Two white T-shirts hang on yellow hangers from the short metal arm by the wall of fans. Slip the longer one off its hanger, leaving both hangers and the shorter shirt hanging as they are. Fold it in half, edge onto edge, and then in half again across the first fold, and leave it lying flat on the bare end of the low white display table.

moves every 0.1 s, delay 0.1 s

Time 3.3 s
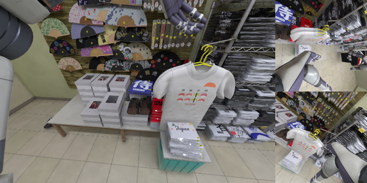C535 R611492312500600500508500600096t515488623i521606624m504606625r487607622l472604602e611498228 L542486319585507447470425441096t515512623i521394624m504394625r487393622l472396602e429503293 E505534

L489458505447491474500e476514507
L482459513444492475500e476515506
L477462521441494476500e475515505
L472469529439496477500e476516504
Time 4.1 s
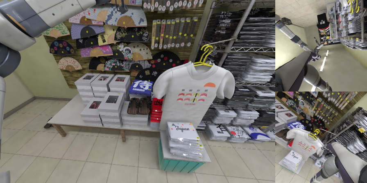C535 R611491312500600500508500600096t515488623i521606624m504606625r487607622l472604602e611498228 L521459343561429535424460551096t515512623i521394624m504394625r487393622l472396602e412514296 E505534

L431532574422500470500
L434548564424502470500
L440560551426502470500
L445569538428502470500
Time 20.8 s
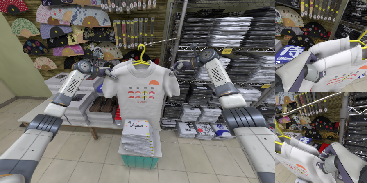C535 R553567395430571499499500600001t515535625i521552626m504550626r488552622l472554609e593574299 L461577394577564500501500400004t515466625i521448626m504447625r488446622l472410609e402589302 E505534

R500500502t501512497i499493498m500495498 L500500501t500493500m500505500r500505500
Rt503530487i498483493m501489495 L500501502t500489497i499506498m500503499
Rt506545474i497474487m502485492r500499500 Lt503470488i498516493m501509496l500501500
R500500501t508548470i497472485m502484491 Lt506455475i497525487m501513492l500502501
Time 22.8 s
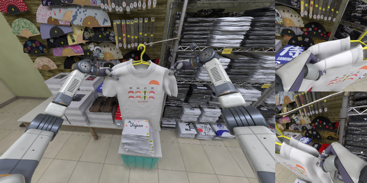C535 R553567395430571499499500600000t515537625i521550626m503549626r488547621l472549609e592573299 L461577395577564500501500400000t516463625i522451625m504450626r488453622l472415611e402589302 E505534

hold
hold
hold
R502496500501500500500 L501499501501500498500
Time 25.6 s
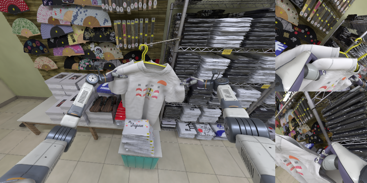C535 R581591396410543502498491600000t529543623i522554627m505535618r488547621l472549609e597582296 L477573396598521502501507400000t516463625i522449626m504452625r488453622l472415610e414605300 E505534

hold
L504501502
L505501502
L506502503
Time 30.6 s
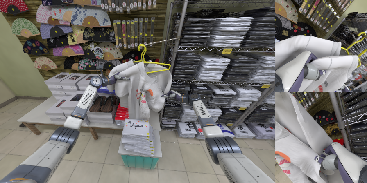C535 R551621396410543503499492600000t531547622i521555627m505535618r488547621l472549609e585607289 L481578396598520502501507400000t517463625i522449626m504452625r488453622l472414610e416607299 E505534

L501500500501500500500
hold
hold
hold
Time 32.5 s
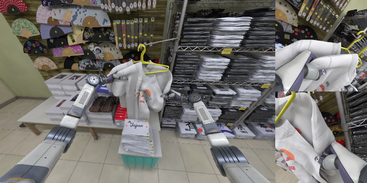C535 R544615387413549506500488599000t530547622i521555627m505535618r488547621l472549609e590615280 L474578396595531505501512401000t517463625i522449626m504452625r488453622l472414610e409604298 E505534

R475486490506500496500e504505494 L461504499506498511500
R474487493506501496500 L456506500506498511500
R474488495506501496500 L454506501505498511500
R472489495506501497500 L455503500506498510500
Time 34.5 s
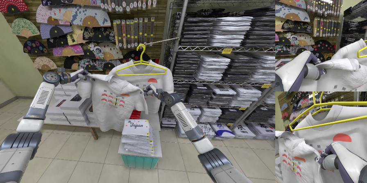C535 R507602382423558526500459591000t530547622i521555627m505535618r488547621l472549609e579620281 L417579394574561528501541409000t519462625i522450626m504452625r488453622l472414610e388597286 E505534

hold
hold
hold
hold
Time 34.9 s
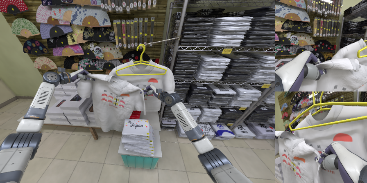C535 R507602382423558526500459591000t530547622i521555627m505535618r488547621l472549609e579620281 L417579394574561528501541409000t519462625i522450626m504452625r488453622l472414610e388597286 E505534

hold
hold
hold
hold
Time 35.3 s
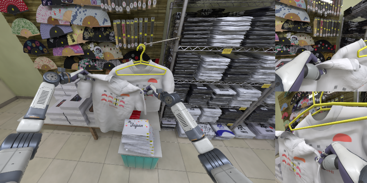C535 R507602382423558526500459591000t530547622i521555627m505535618r488547621l472549609e579620281 L417579394574561528501541409000t519462625i522450626m504452625r488453622l472414610e388597286 E505534

R502497494500501499500 L501498491
R505493487 L501496481501499501500
R508487477501501498500 L501493467501499502500e478505470
R510483469501501497500 L502491456501499502500
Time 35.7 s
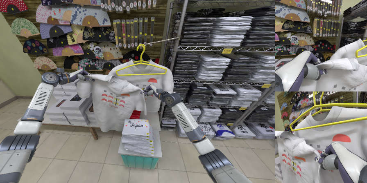C535 R508601379423559526500459591000t530547622i521555627m505535618r488547621l472549609e579621279 L418578391574561528501541409000t519462625i522450626m504452625r488453622l472414610e386598283 E505534

R512479464501501496500 L504489449501499503500
R515476464500501496500 L507487449501499503500
R518470470500501497500 L511483456500499503500
R520465477500501497500 L515479467
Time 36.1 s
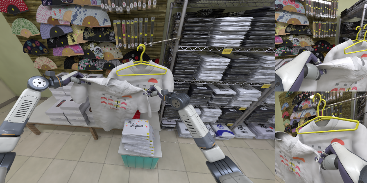C535 R513593367427562529500458591000t530547622i521555627m505535618r488547621l472549609e586622275 L419575373570564531501542409000t519462625i522450626m504452625r488453622l472414610e375599267 E505534

R523458486500501497500 L519475479500500502500
R525453493500501497500 L522472488
R527449496500501497500 L524469493500500501500
R528448496499501497500 L524469494499499501500
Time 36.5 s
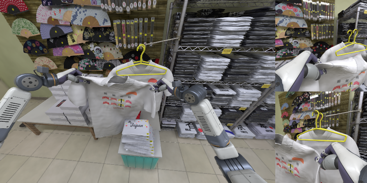C535 R522577360430565530500458591000t530547622i521555627m505535618r488547621l472549609e593615277 L426565362568566531501542409000t519462625i522450626m504452625r488453622l472414610e370594263 E505534

R528448496499501497500 L525469494
R528449497500501498500 L525469494500500501500
R528448497500501498500 L525469494500500501500
R528448497500501497500 L525469494500499502500
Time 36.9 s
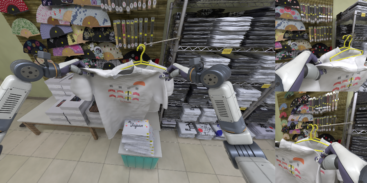C535 R533556359433568531500459591000t530547622i521555627m505535618r488547621l472549609e599601285 L436553360567567531501542409000t519462625i522450626m504452625r488453622l472414610e372588271 E505534

R527448496500501497500 L525469493
R527450496500502498500 L524469494500499501500
R526451497500502498500 L523471494500500501500
R524455497500501498500 L521473495500500501500
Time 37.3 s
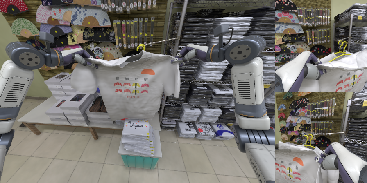C535 R544536357436570531500459591000t530547622i521555627m505535618r488547621l472549609e603585290 L446540358565569532501541409000t519462625i522450626m504452625r488453622l472414610e377582282 E505534

R519465498500501498500 L516479496500500501500
R513476498 L511485497
R506488499 L506493498
R502495500
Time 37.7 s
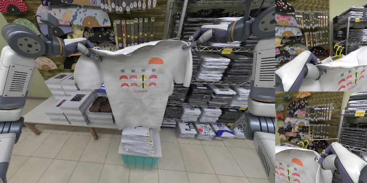C535 R552521356438572532500459591000t530547622i521555627m505535618r488547621l472549609e605572292 L453532356565570532500541409000t519462625i522450626m504452625r488453622l472414610e382576290 E505534

L500500500
hold
hold
hold
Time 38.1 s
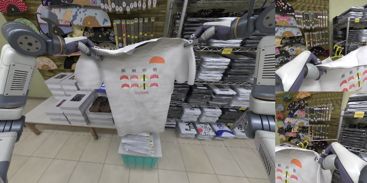C535 R553520356438572532500459591000t530547622i521555627m505535618r488547621l472549609e605571292 L454531356565569532501541409000t519462625i522450626m504452625r488453622l472414610e382575290 E505534

hold
hold
hold
hold
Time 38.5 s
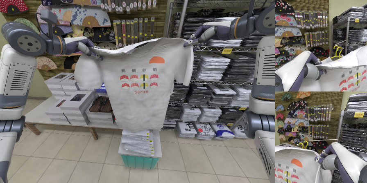C535 R553520356438572532500459591000t530547622i521555627m505535618r488547621l472549609e605571292 L454531356565569532500541409000t519462625i522450626m504452625r488453622l472414610e382575290 E505534

hold
hold
hold
hold
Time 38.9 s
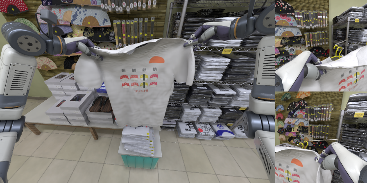C535 R553520356438572532500459591000t530547622i521555627m505535618r488547621l472549609e605571292 L454531356565569532500541409000t519462625i522450626m504452625r488453622l472414610e382575290 E505534

hold
hold
hold
hold
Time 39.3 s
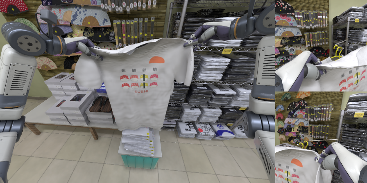C535 R553520356438572532500459591000t530547622i521555627m505535618r488547621l472549609e605571292 L454531356565569532500541409000t519462625i522450626m504452625r488453622l472414610e382575290 E505534

hold
hold
hold
hold
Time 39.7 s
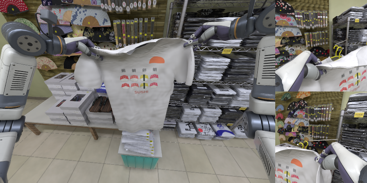C535 R553520356438572532500459591000t530547622i521555627m505535618r488547621l472549609e605571292 L454531356565569532500541409000t519462625i522450626m504452625r488453622l472414610e382575290 E505534

hold
hold
hold
hold
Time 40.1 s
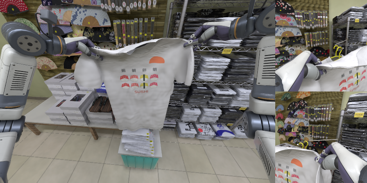C535 R553520356438572532500459591000t530547622i521555627m505535618r488547621l472549609e605571292 L454531356565569532500541409000t519462625i522450626m504452625r488453622l472414610e382575290 E505534

hold
hold
hold
hold
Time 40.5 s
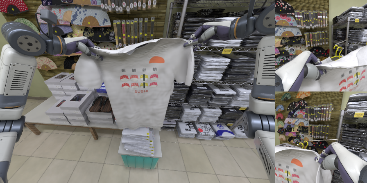C535 R553520356438572532500459591000t530547622i521555627m505535618r488547621l472549609e605571292 L454531356565569532500541409000t519462625i522450626m504452625r488453622l472414610e382575290 E505534

hold
hold
hold
hold
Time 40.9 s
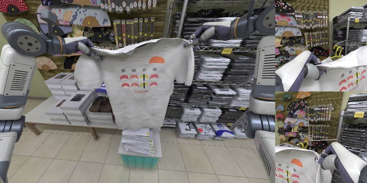C535 R553520356438572532500459591000t530547622i521555627m505535618r488547621l472549609e605571292 L454531356565569532500541409000t519462625i522450626m504452625r488453622l472414610e382575290 E505534

hold
hold
hold
hold
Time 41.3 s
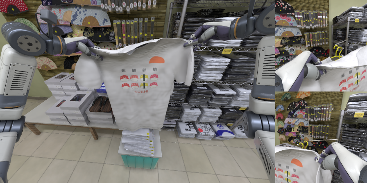C535 R553520356438572532500459591000t530547622i521555627m505535618r488547621l472549609e605571292 L454531356565569532500541409000t519462625i522450626m504452625r488453622l472414610e382575290 E505534

hold
hold
hold
hold
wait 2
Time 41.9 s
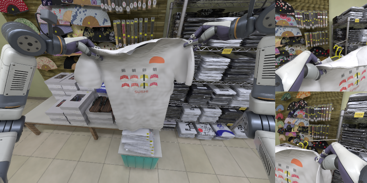C535 R553520356438572532500459591000t530547622i521555627m505535618r488547621l472549609e605571292 L454531356565569532500541409000t519462625i522450626m504452625r488453622l472414610e382575290 E505534

hold
hold
B500502500
B500505500
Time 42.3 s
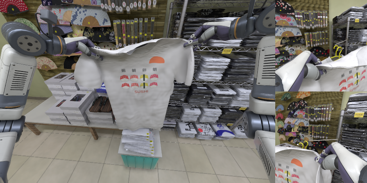C535 R553520356438572532500459591000t530547622i521555627m505535618r488547621l472549609e605571292 L454531356565569532500541409000t519462625i522450626m504452625r488453622l472414610e382575290 E505534

B500508500
B500512500
B500515500
B500519500
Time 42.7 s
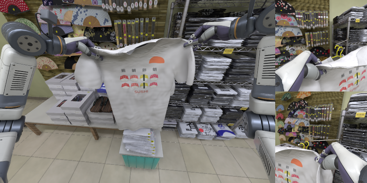C535 R553520356438572532500459591000t530547622i521555627m505535618r488547621l472549609e605571292 L454531356565569532500541409000t519462625i522450626m504452625r488453622l472414610e382575290 E505534

B500523500
B500527500
B500530500
B500533501
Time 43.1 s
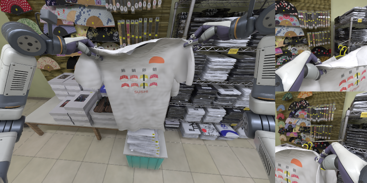C535 R553520356438572532500459591000t530547622i521555627m505535618r488547621l472549609e604571292 L454531356565569532500541409000t519462625i522450626m504452625r488453622l472414610e382575290 E505534

B499536501
B499540500
B500542500
B500546500
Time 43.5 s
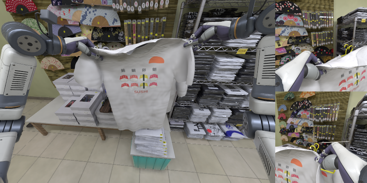C535 R553520356438572532500459591000t530547622i521555627m505535618r488547621l472549609e605571292 L454531356565569532500541409000t519462625i522450626m504452625r488453622l472414610e382575290 E505534

L499500501 B500549500
B500551500
B500554501
B500557501
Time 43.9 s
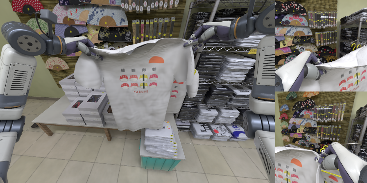C535 R553520356438572532500459591000t530547622i521555627m505535618r488547621l472549609e605571292 L454531356565569532500541409000t519462625i522450626m504452625r488453622l472414610e382575290 E505534

B500559500
B500562500
B499564500
B499566501
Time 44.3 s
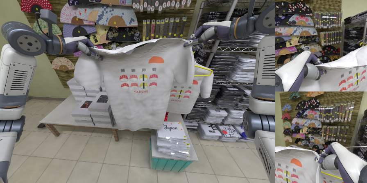C535 R553520356438572532500459591000t530547622i521555627m505535618r488547621l472549609e601571292 L454531356565570532500541409000t519462625i522450626m504452625r488453622l472414610e378575290 E505534

B500566501
B500568500
B500570500
B500572500
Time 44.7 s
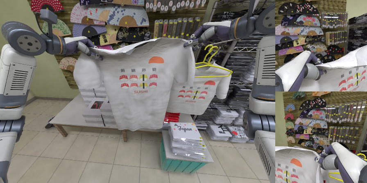C535 R553520356438572532500459591000t530547622i521555627m505535618r488547621l472549609e605571292 L454531356565569532500541409000t519462625i522450626m504452625r488453622l472414610e382575290 E505534

B500574501
B500574501
B500575500
B500575500
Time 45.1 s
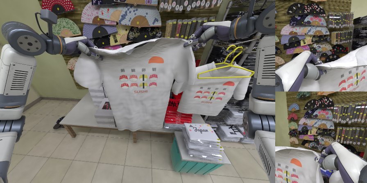C535 R553520356438572532500459591000t530547622i521555627m505535618r488547621l472549609e601571292 L454531356565569532500541409000t519462625i522450626m504452625r488453622l472414610e378575290 E505534

B500576501
B500576501
B500575500
B500575500
